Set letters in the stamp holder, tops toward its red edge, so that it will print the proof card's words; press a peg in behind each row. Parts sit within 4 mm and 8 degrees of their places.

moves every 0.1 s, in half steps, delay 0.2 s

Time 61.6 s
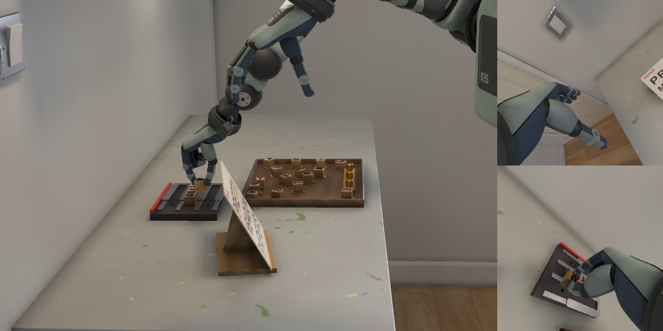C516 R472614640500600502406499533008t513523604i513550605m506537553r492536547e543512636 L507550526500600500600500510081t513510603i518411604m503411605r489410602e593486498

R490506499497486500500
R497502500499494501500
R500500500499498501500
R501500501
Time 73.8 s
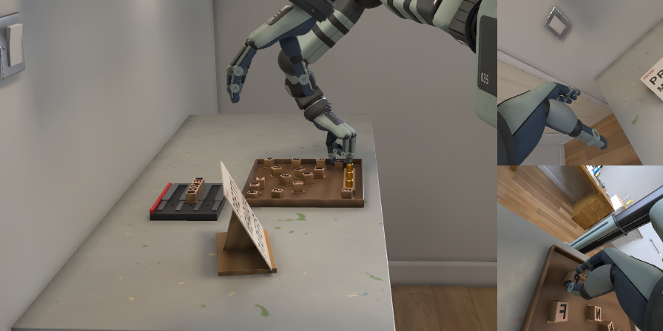C516 R551626704500600500584500445010t513522605i513551606m505537562r492534555e566529700 L508550527500600500600500510081t513510603i518411604m503411605r489410602e593486498

Rt501516495i502486495m500500497
Rr500500498
R503494500t502515496m500500497r500500498
R503480500
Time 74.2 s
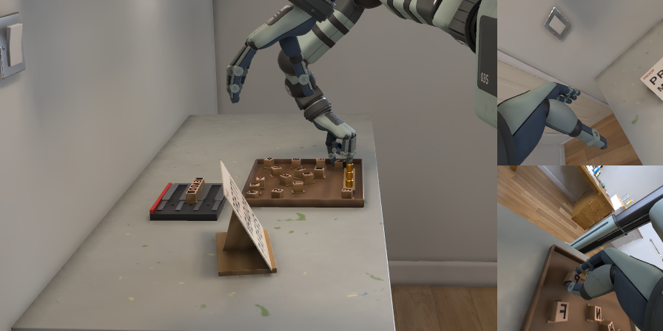C516 R551626704500600500584500445009t512523604i513550605m505537559r492534552e566529700 L507550527500600500600500510081t513510603i518411604m503411605r489410602e593486498

R501462499m500500498r500500498
R501450496500498500500m500500498r500500498
R498446493500494500500
R489464488500482500500m500500498r500501498e478466470
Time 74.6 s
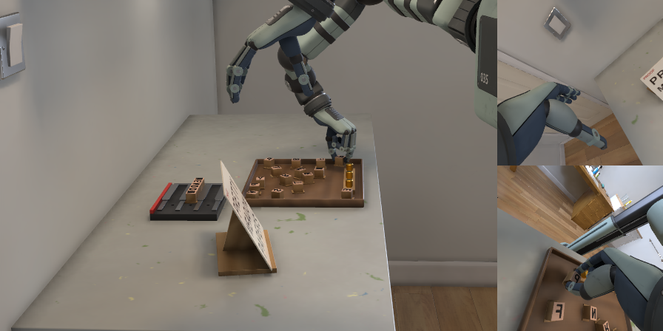C516 R551622704500600500583500445008t513523604i513550605m505537556r492534550e567526700 L507550527500600500600500510081t513510603i518411604m503411605r489410602e593486498

R479484479500466500500e457472452
R467496465501448499500
R453500456500434500500
R443500447499420501500m500500499r500501499
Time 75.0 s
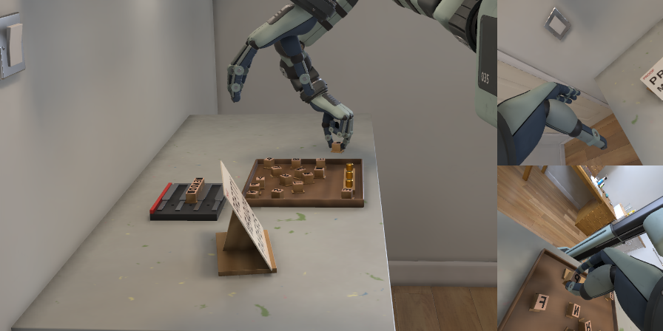C516 R548615701500600499590500457009t513523604i513550605m505538554r492535548e563519695 L508549527500600500600500510081t513510603i518411604m503411605r489410602e593486498

R438498440499408501500
R435498437500404503500
R435498437500404503500
R434498439500402500500
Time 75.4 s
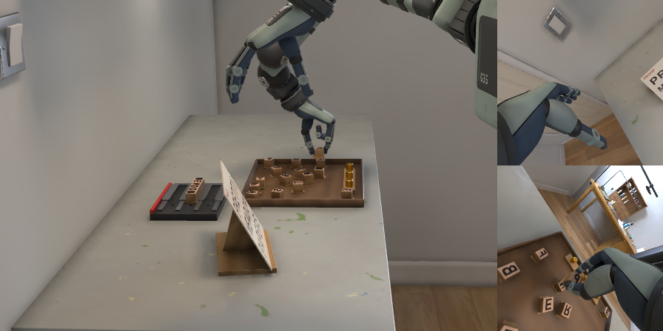C516 R535615691500600499599500514008t513523604i513550605m505538553r492536547e550516675 L507550527500600500600500510081t513510603i518411604m503411605r489410602e593486498

R433498440500402500500
R433500440499404501500
R433500440499404501500
R433498440499402501500
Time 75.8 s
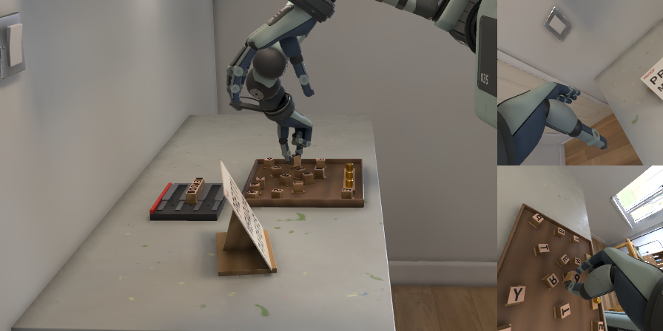C516 R518615676501600499557500582008t513523604i513550605m505538553r492536547e543512649 L507550526500600500600500510081t513510603i518411604m503411605r489410602e593486498

R433498440497402500500
R433498440499404499500
R433498440500404500500
R433500440499404501500
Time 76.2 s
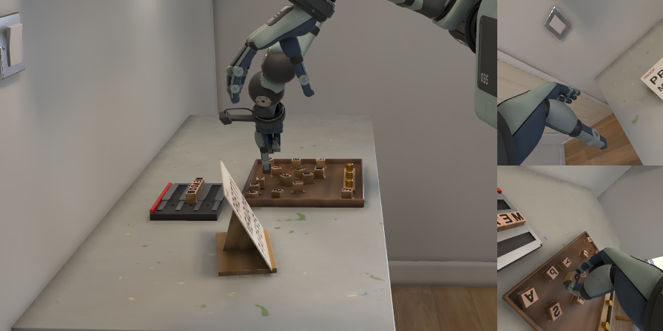C516 R503615663503600499487501599008t513523604i513550605m505538553r492536547e545510637 L508550526500600500600500510081t513510603i518411604m503411605r489410602e593486498

R433500443499404501500
R434500444499406501500
R439502448499412501500
R449506458499428501500
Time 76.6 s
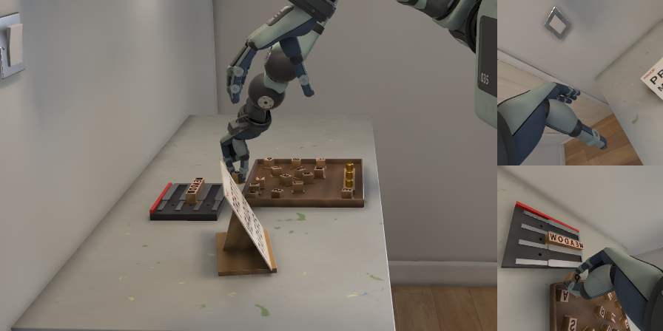C516 R490615651503600501431501572008t513523604i513550605m505538553r492536547e545509634 L508550526500600500600500510081t513510603i518411604m503411605r489410602e593486498

R460506467499444501500
R475504480499462499500
R488502489499478499500
R496502496500490500500
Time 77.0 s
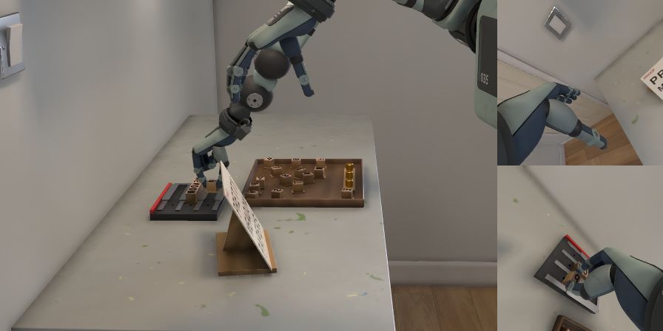C516 R477616641502600503402501521008t513523604i513550605m505538553r492536547e544511638 L507550526500600500600500510081t513510603i518411604m503411605r489410602e593486498

R499500499499496501500
hold
R501500501
R501500501500500500500
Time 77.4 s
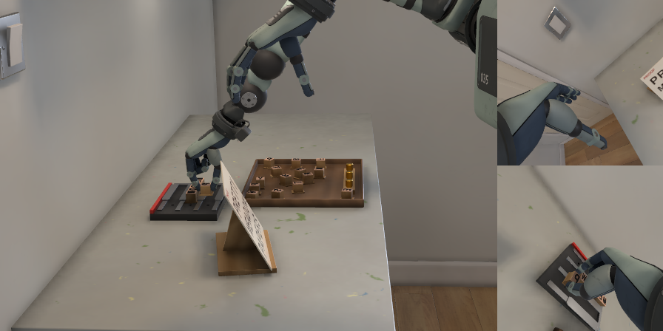C516 R476617640502600503401501514008t513523604i513550605m505538553r492536547e543512638 L508550526500600500600500510081t513510603i518411604m503411605r489410602e593486498

hold
hold
R503504503501500511500
R503512505501498520500
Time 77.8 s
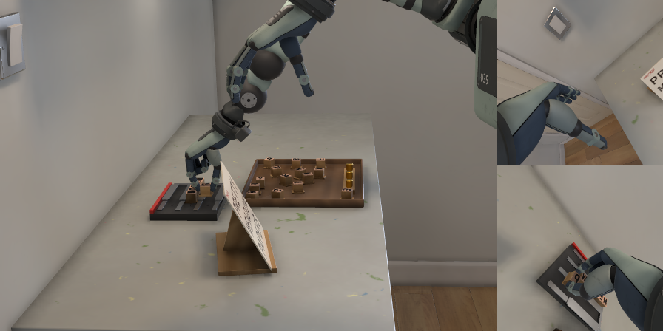C516 R476617640502600503401502514008t513523604i513550605m505538553r492536547e543512638 L507550526500600500600500510081t513510603i518411604m503411605r489410602e593486498

R503520505501498520500
R503520505501500517500
R507516514501500511500
R506510521500500506500
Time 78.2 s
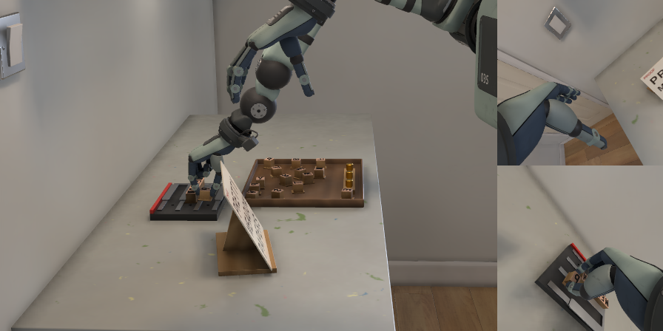C516 R475620641488599504402488513008t513523604i513550605m505538553r492536547e542515638 L508550526500600500600500510081t513510603i518411604m503411605r489410602e593486498

R504508517
R503506508
R506504502
R508500499
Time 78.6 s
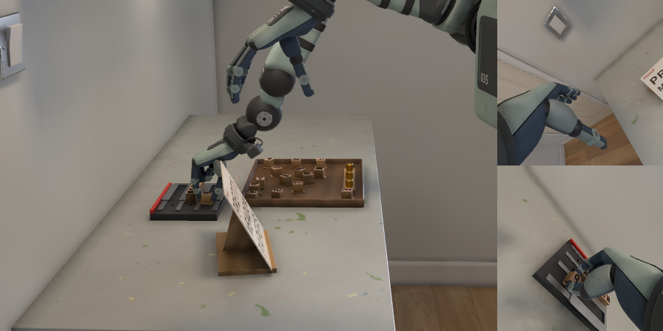C516 R476622644486599504402486513008t513523604i513550605m505538553r492536547e541517639 L508550526500600500600500510081t513510603i518411604m503411605r489410602e593486498

R507500498500500494500
R504500498499500489500
R500502500497500482500
R499504499497500479500
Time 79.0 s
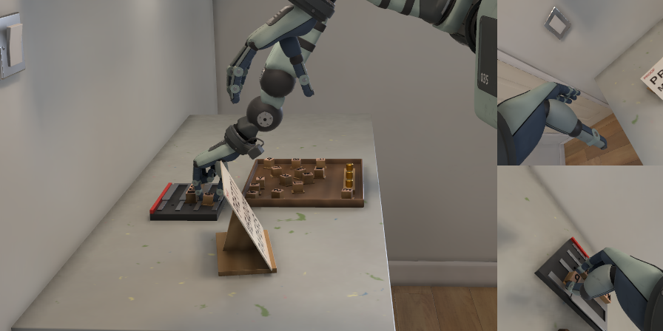C516 R477623644490599504401489513008t513523604i513551606m505538553r492536547e541517640 L507550526500600500600500510081t513510603i518411604m503411605r489410602e593486498

R499504499499500486500
R500502500
hold
hold
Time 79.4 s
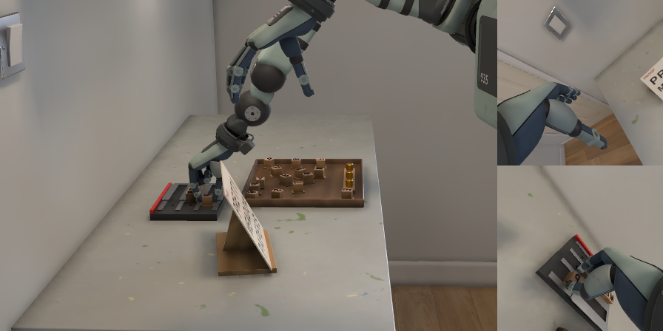C516 R476624644500600503401499513008t512524604i513551606m505538553r492536547e541517640 L508550526500600500600500510081t513510603i518411604m503411605r489410602e593486498

hold
R500500500t500507498i501492498
Rt500501500i500500501
Rt500499500i500501500
R501498501
Rt501500500i500501499
R501494501t501499500
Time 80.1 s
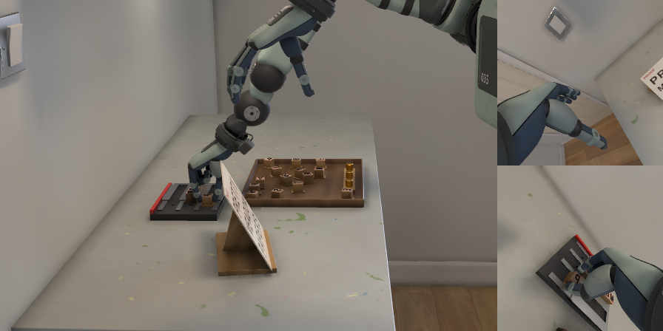C516 R476624644500600503401500513011t512522604i513552606m505538553r492536547e541517640 L508550526500600500600500510081t513510603i518411604m503411605r489410602e593486498

R501484501t500495500i499505500m500500501
R503474500i500506500m500498503r500499504
R504466501500498500500t500497500m500499506r500498505
R504462501500492500500t500501500m500500504r500498506
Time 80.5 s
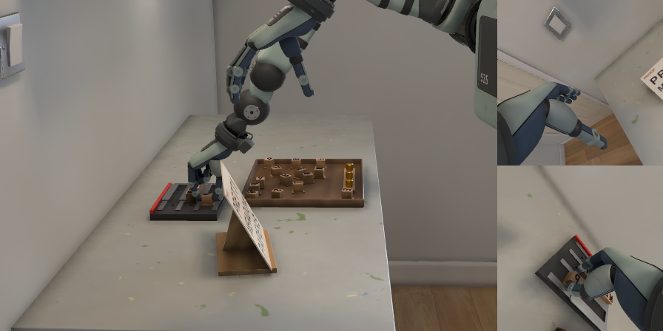C516 R476622644500600503401499513015t513519604i512555606m505537553r492536547e542515640 L507550526500600500600500510081t513510603i518411604m503411605r489410602e593486498

R507472504500480500500m500500503r500499505
R513488506497464500500t500502500m500500502
R519496509497444500500r500500502
R522498511499426501500t500501500m500500502
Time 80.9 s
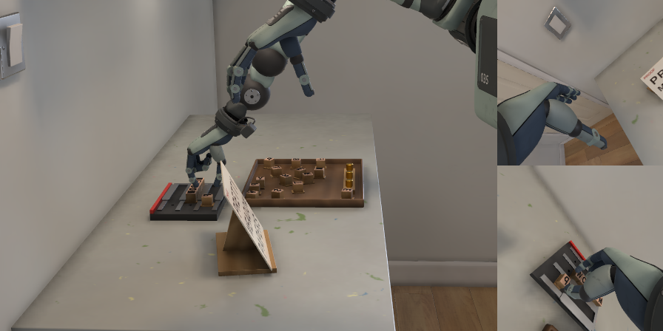C516 R477616644500600503400500506017t512518604i513559606m505536558r492533553e544511642 L508550526500600500600500510081t513510603i518411604m503411605r489410602e593486498

R526498510500414500500m500500502
R528498511499408499500
R529498512497406500500m500500502
R531500514497406500500
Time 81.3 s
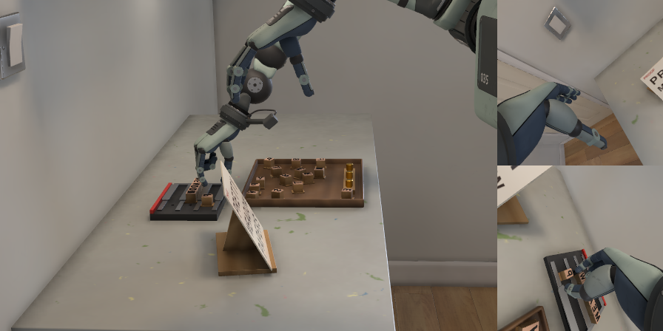C516 R481615646499600502410500456016t513520604i513559606m505536560r492533555e544511653 L508550526500600500600500510081t513510603i518411604m503411605r489410602e593486498

R529500512499406499500m500501501
R529500510500408500500
R530498508500408500500
R532498509499406499500
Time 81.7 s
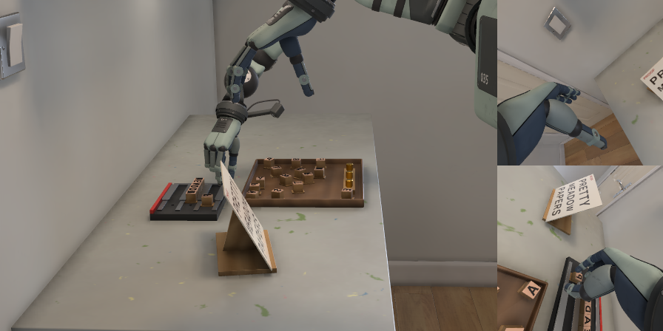C516 R487615648499600500460500409015t513520604i513559606m505536562r492533555e542522662 L507550527500600500600500510081t513510603i518411604m503411605r489410602e593486498

R532500512500406500500
R529500518501408501500
R529502515503410500500
R532504512501412499500
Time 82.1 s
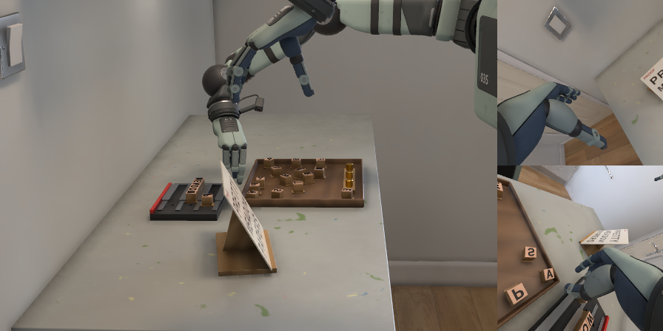C516 R493616649499600499529499404016t513520604i513559606m505537562r492533555e541541669 L507550526500600500600500510081t513510603i518411604m503411605r489410602e593486498

R529508504501422499500
R523510501501436499500
R516510503501458499500e491504476
R511508502501476499500e495496485
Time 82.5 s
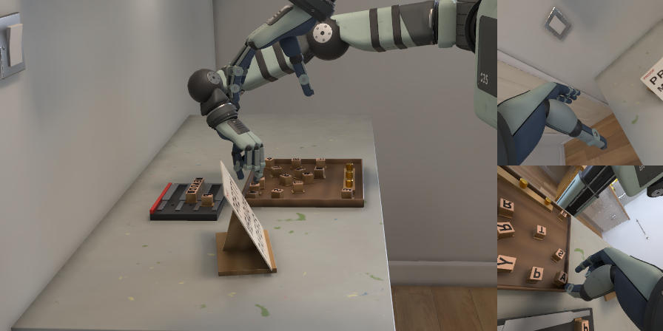C516 R499618653500600499583500445016t513520604i513559606m505537562r492533555e540552665 L508550527500600500600500510081t513510603i518411604m503411605r489410602e593486498

R507502501501488501500
R506500500501494501500
hold
hold
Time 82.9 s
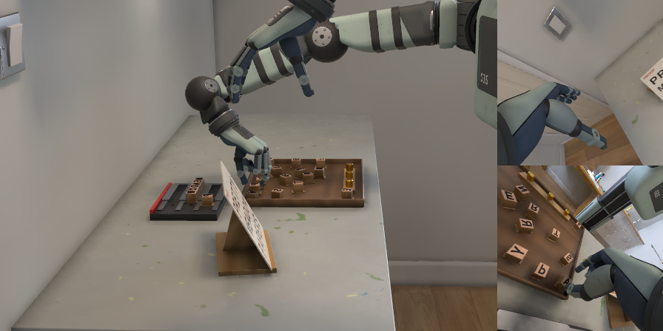C516 R500619653500600500592500460016t513520604i513559606m505537562r492533555e540551663 L507550527500600500600500510081t513510603i518411604m503411605r489410602e593486498

hold
R503500500
R501502499500498500500
R501506499
R503508497
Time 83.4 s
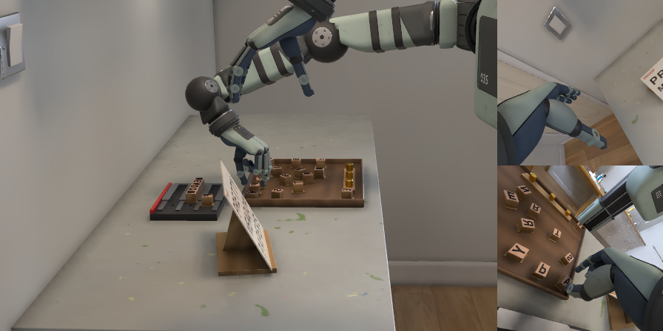C516 R500619653500600500592500461016t513520604i513559606m505537562r492533555e540551663 L507550527500600500600500510081t513510603i518411604m503411605r489410602e593486498

R504512498
R504514498
R503516500
R503514500
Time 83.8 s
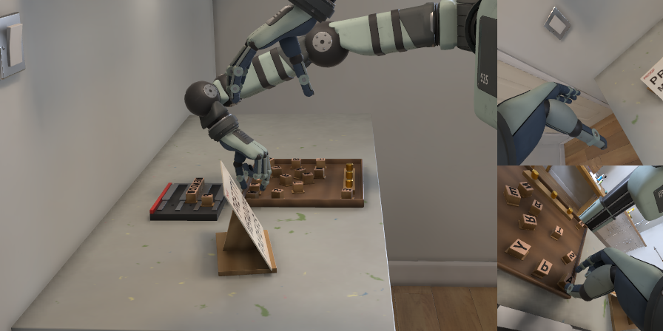C516 R500622653501600500592500461016t513520604i513559606m505537562r492533555e540554662 L507550526500600500600500510081t513510603i518411604m503411605r489410602e593486498

R506510500
R504504498
hold
hold
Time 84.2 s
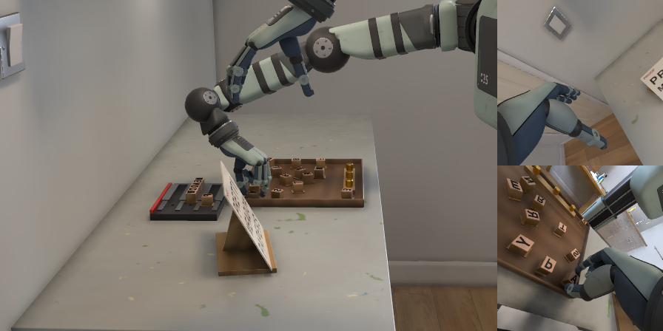C516 R500625653500600500592500461016t513520604i513559606m505537562r492533555e540556661 L507550526500600500600500510081t513510603i518411604m503411605r489410602e593486498

R504498501
hold
hold
hold
R506498500
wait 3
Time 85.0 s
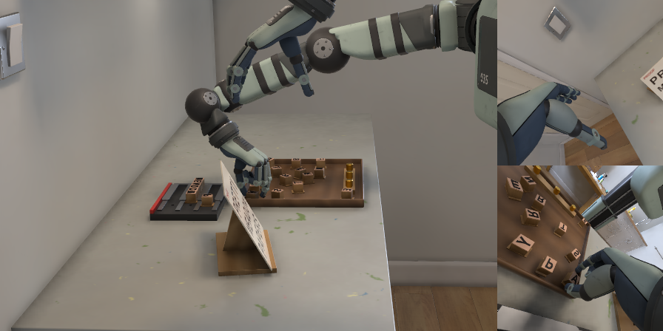C516 R500625653500600500592500462016t513520604i513559606m505537562r492533555e540556661 L507550526500600500600500510081t513510603i518411604m503411605r489410602e593486498

Rt500503500i500495500
Rt500505500i500494500
Ri500494500
Rt500504500i500493500
Rt500501500i500497499
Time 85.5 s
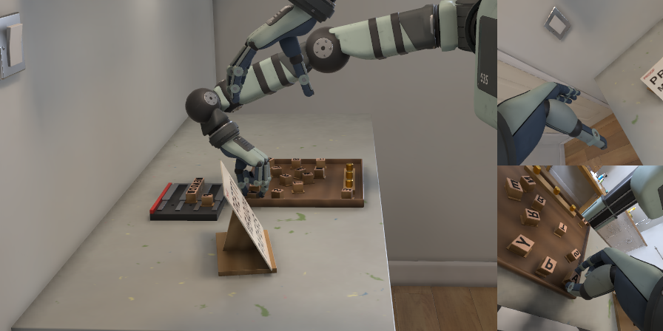C516 R500625653500600500592500461010t513523604i513555606m505537562r492533555e540556662 L507550526500600500600500510081t513510603i518411604m503411605r489410602e593486498

Rt500506498i501492497m500500499
Rt501512496i502488495m500500497r500500498
Rt501515495i502487495
Rm500500497r500500497
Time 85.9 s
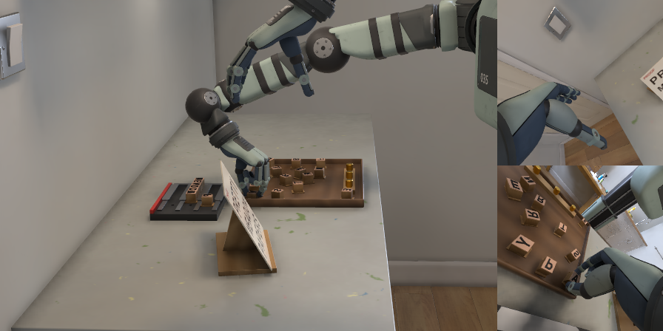C516 R500625653500600500592500461009t513523605i513552605m505537562r492533555e540556662 L507550526500600500600500510081t513510603i518411604m503411605r489410602e593486498

Ri502487496m500500497
Rr500500498
Rm500500497r500500498
hold
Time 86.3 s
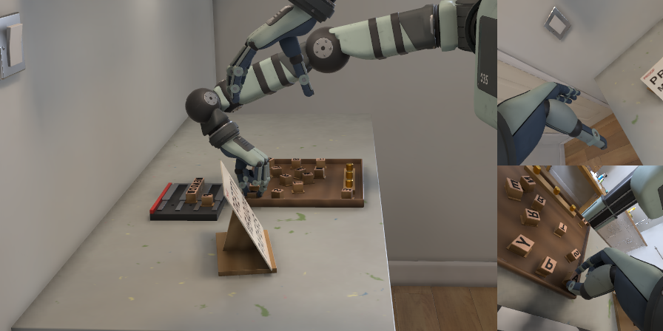C516 R500625653500600500592500461007t512525604i513552605m506537558r492533552e540556662 L507550526500600500600500510081t513510603i518411604m503411605r489410602e593486498

R506488500m500500498r500500498
R506472500m500500498r500501498
R503458500500502500500
R503450500500504500500
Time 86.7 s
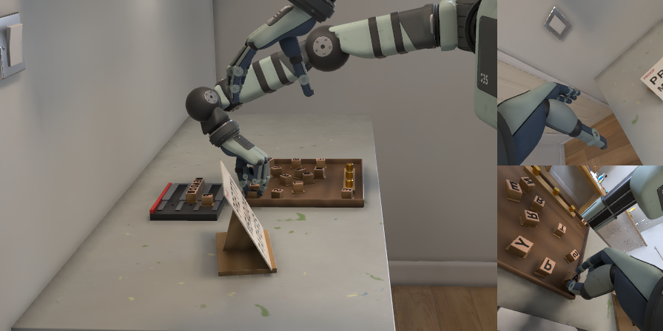C516 R500624653500600500592500461007t512525604i513552605m506537555r492534550e540555662 L507550527500600500600500510081t513510603i518411604m503411605r489410602e593486498

R500456497500514500500m500501498r500501499
R495476493500528500500
R491492489500546500500
R485496487500566500500
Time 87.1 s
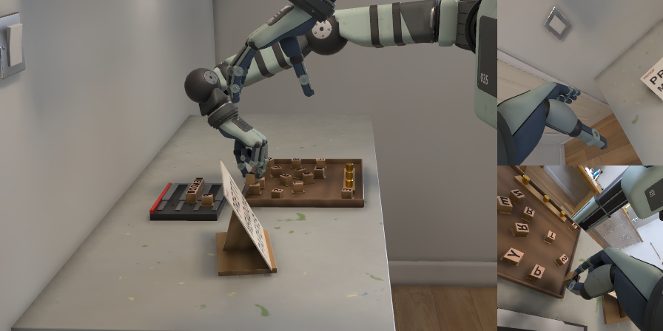C516 R499615653500600500589500454008t512525604i513552605m506538553r492535548e539547664 L508550526500600500600500510081t513510603i518411604m503411605r489410602e593486498

R481498486500580500500t502513496r500501499e506486524
R478498483500588500500e507474517
R478498480500592500500
R479498479500592500500
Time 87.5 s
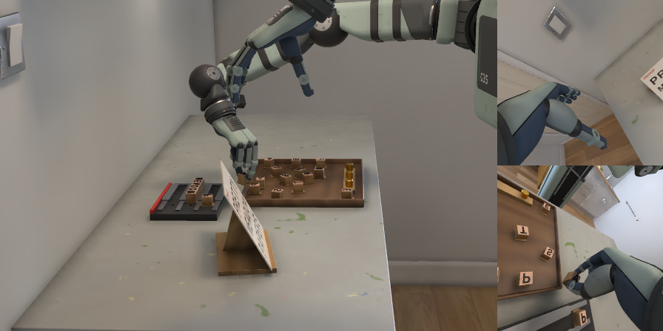C516 R495615650501600501555500416008t513525604i513552605m506538552r492536547e541544668 L507549527500600500600500510081t513510603i518411604m503411605r489410602e593486498

R478496480501592501500
R475496480501594501500
R475498483501594501500
R475500483501592501500
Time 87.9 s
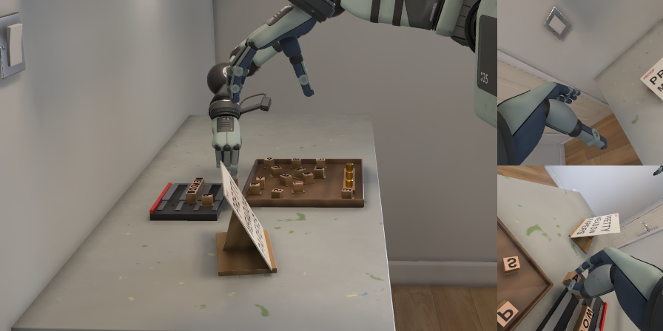C516 R489614646501600501489501401008t513525604i513552605m506538552r492536547e541529665 L507550527500600500600500510081t513510603i518411604m503411605r489410602e593486498

R475500483501592501500
R476498482500592500500
R476498482500592500500
R475500480503592500500
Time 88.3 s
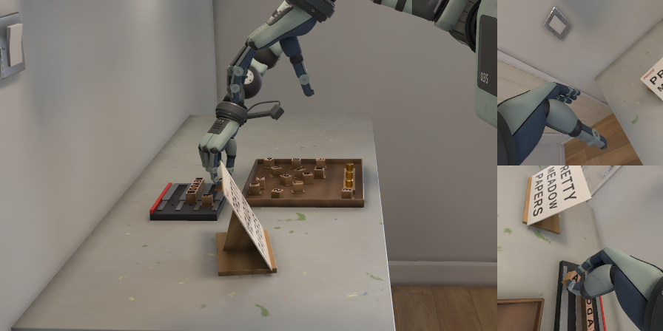C516 R484615643502600501427502431008t513525604i513552605m506538552r492536547e543515658 L508550527500600500600500510081t513510603i518411604m503411605r489410602e593486498

R478502480503584500500
R481504483501572501500
R485504490500554500500
R491502495500534500500
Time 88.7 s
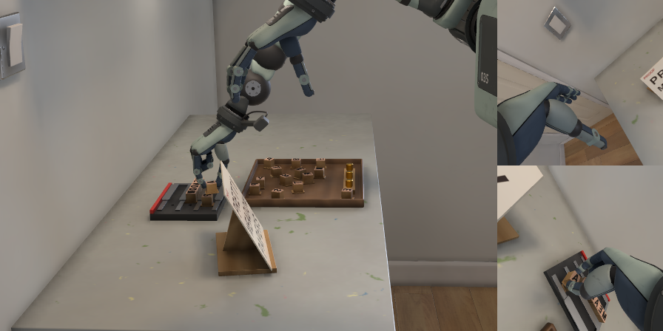C516 R478615639502600500401502489008t513525604i513552605m506538552r492536547e544510646 L508550526500600500600500510081t513510603i518411604m503411605r489410602e593486498

R497502497500518500500
R501502499500508500500
hold
hold
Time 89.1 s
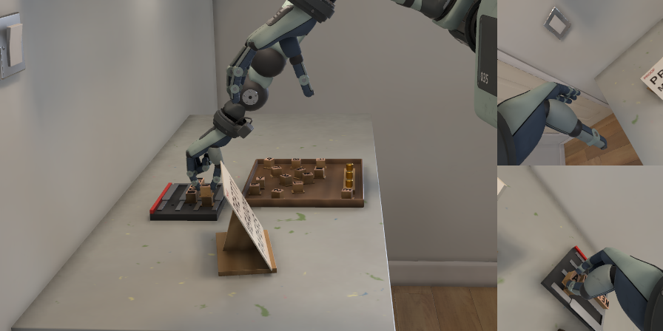C516 R476616638502600500401502512008t513525604i513552605m506538552r492536547e544511639 L507550526500600500600500510081t513510603i518411604m503411605r489410602e593486498

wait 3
R501498501
R500498503
hold
R501500501
hold
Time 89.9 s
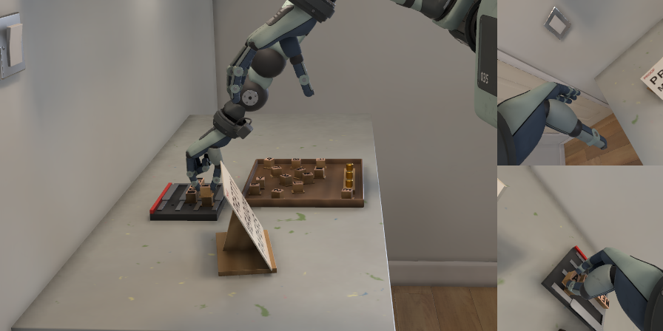C516 R476616637502600500401502512008t513525604i513552605m506538552r492536547e544511639 L508550526500600500600500510081t513510603i518411604m503411605r489410602e593486498

hold
R501506501504498514500
R503514503507496525500
R506518502504498525500
R504518504503500521500
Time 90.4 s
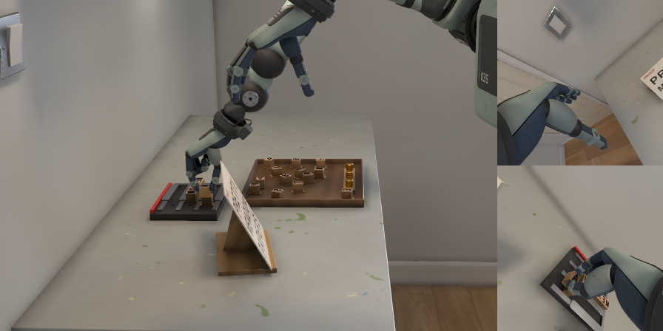C516 R476617638495600501401495511008t513525604i513552605m506538552r492536547e543512638 L507550526500600500600500510081t513510603i518411604m503411605r489410602e593486498

R505514510
R505508518
R505504528t500513496
R506502529
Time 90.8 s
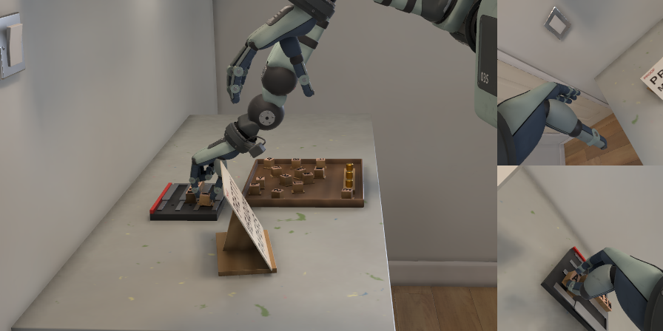C516 R476620639484599504402483510008t513525604i513552605m506538552r492536547e542515638 L507550526500600500600500510081t513510603i518411604m503411605r489410602e593486498

R504504520
R502506507
R506504500
R508500499
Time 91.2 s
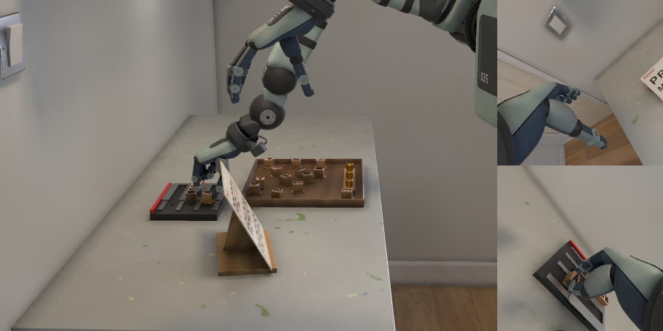C516 R477621644484599504402484510008t512525604i513552605m506538552r492536547e542516640 L508550526500600500600500510081t513510603i518411604m503411605r489410602e593486498

R508498499498500496500
R503500500498500490500
R500502500497500482500
R499504501497500479500
